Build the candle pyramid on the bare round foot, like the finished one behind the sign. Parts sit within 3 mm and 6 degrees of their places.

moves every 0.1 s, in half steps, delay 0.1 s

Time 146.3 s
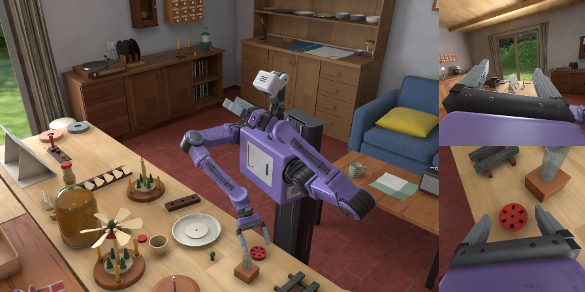C528 R539775530530564429408500461093e470698620 L510623559419466547540527588094e612687492

R504520487
hold
hold
hold
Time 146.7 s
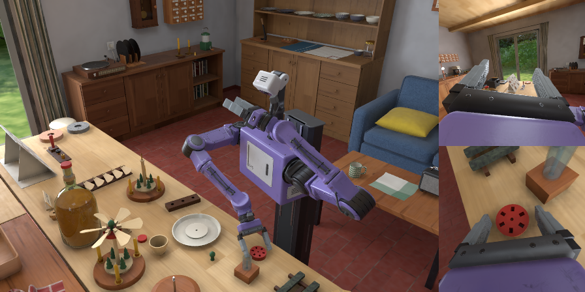C528 R539777529530564429408500461093e471701619 L510623560419466547540527588094e612687492

R499500502500500500467
hold
hold
hold
hold
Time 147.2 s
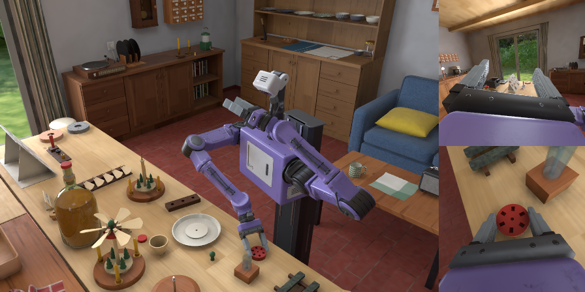C528 R539777529530564429408499461066e471701619 L510623560419466547540527588094e612687492

hold
R496484501500502500500
R487466502500506500500
R459442503500516500500
R427432503500528500500
R399428506500538500500
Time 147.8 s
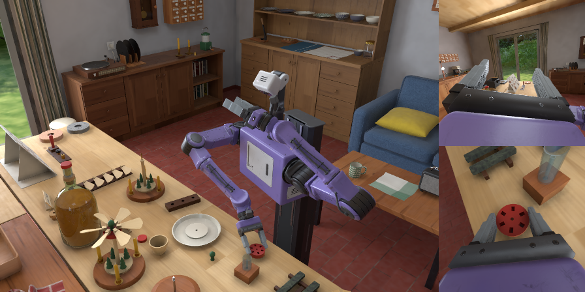C528 R535771529526564428406500466066e469694622 L510623559419466547540527588094e612687492

R385430508500546500500
R379434510500548500500
R378438511500550500500e486448554
R378442516500550500500
